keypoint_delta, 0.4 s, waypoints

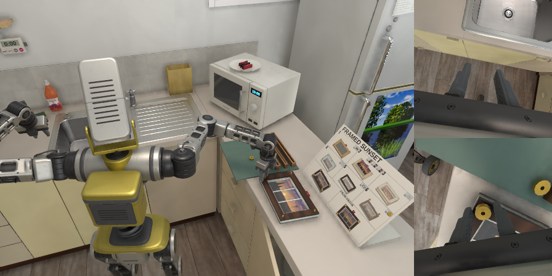R 264 963 961, 0 100 0, 62 0 78, 35. L -744 722 990, -14 87 47, 96 0 28, 40. Base. Camera 1007, -1 60 80, 100 1 0

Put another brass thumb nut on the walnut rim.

R500484503497501496501501506 L500500500 B500500500
